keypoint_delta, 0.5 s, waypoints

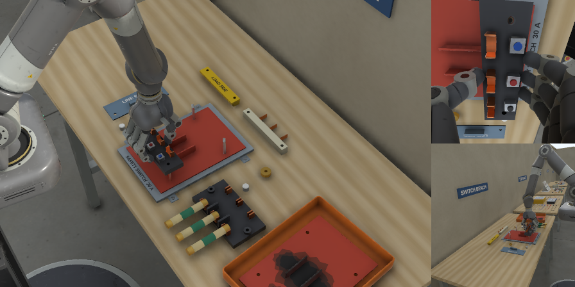R -216 1341 1172, -3 100 -3, -83 -4 -56, 51, tips 0 -39 175, 30 35 178, 0 35 178, -30 35 178. Base. Camera 2293, -3 75 66, 100 4 0

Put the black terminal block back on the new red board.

R500511500487500492512501508t500535488i500481496m500481495r500481495 B500500500
